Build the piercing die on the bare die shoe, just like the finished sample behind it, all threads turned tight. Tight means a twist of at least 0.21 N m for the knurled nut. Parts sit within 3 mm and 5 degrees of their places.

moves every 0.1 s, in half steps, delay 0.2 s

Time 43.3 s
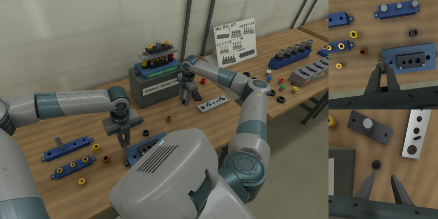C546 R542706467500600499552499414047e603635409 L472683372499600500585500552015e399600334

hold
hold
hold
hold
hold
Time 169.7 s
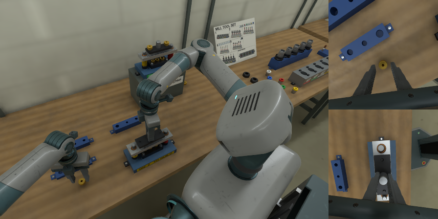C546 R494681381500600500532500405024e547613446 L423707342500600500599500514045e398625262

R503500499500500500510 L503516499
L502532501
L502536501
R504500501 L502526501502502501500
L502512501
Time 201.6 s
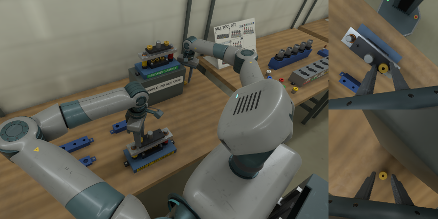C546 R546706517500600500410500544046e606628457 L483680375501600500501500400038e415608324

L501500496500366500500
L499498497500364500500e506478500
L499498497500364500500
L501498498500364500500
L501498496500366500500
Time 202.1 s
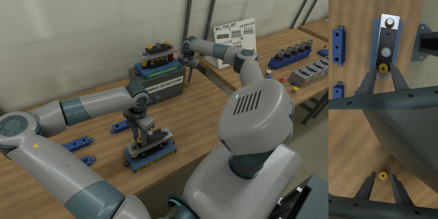C546 R546706517500600500410500544046e606628457 L483680375500600500586500449038e416603324

L499498496500366500500e507472498
L499498496500374500500
L499498497500410500500
L501498498500454500461
hold
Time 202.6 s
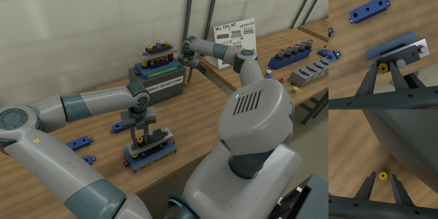C546 R546706517500600500410500544046e606628457 L483680375499600500590501545038e418597323

hold
hold
L501498496500508500500
L501498496501546498500
L501498496501590498500
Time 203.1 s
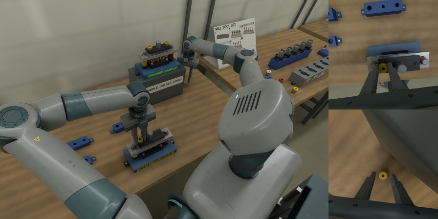C546 R546706517500600500410500544046e606628457 L483680375499600500584501554027e418597323

L501498496501620498500e490528499
L501498496501632498500
L501498496501634498500
L501498496500634500500
L501498496500634500500e495524502
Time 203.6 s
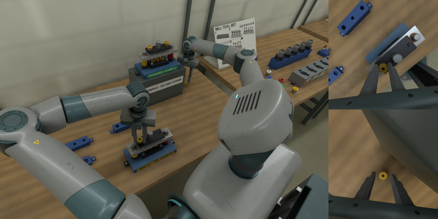C546 R546706517500600500410500544046e606628457 L483680375500600500597500475027e417602324

L501498496500634500500
L501498496500634500500
L499498496500634500500
L499498497500636500500
L499500497500636500500e497524503
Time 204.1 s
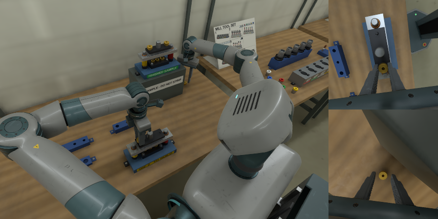C546 R546706517500600500410500544046e606628457 L483680375500600500529500404027e416607324

L499500497500634500500
L501500496500634500500
L501500496500634500500
L501500498500634500500e499520504
L499500497500634500500
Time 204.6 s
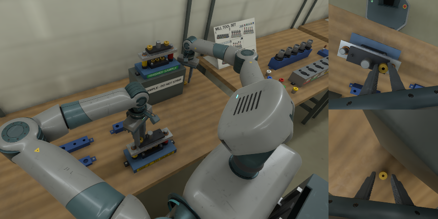C546 R546706517500600500410500544046e606628457 L483680375500600500433500426027e415612325

L501500498500636500500
L501500498500636500500
L501500498500634500500
L501500498500634500500e501516504
L501500498500628500500
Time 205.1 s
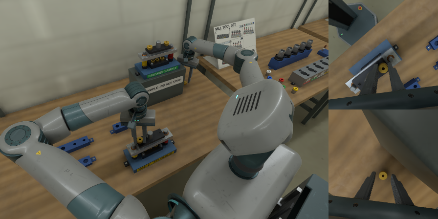C546 R546706517500600500410500544046e606628457 L483680375500600500402500519027e415617325

L501500498500590500500
L501500498500546500500
hold
hold
hold
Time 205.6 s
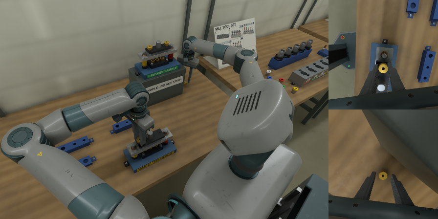C546 R546706517500600500410500544046e606628457 L483680375500600499430500571027e415618326

R503516499 L501498498500500500510
R504532501
R504536501
R502526501 L499498496
R501512498
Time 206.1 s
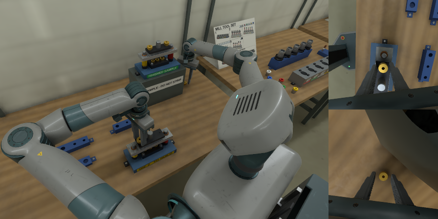C546 R547711518500600500410500544046e605630457 L483680376500600499430500572037e415618326

hold
hold
R501496498500500500460
R501498498500500500460
R499498496500500500472
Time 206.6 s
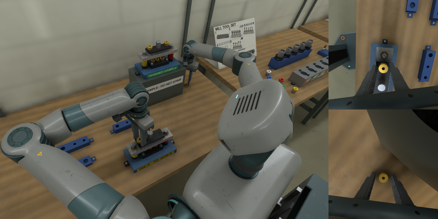C546 R547713518500600500410500544029e605631457 L483680375500600499430500571037e415618326

hold
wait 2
R501486498 L498486493500498500500
R501470498 L496474488500494500500
R501442498 L487464476502486501500
R500418494 L478462461502478501500
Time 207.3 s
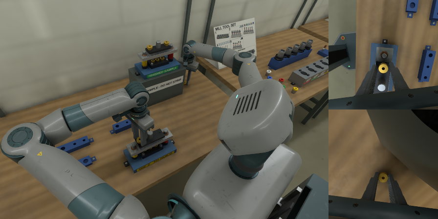C546 R547712518500600500410500544027e605631457 L483679375500600499430501571037e415617325

R502400488500494500500 L464470445500468500500
R505392480500486500500 L450484436500460500540
R515390463500470500500 L441494438500456500540
R524394443500454500500 L436498440500454500540
R532402420498436499500 L431498449500454500540e467500411
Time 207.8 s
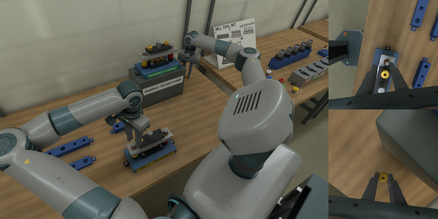C546 R547694516500600500408500539027e610622456 L476673366500600500416500554061e408614312

R535416404498424499500 L427498454500456500540e472500410
R535440392498416499500 L421498465500456500512
R533464386498412499500e573494479 L417500471498456499500
R529482383496410499500e567500478 L420500481498458499500
R524492381496410499500e558502480 L431500487499462502500
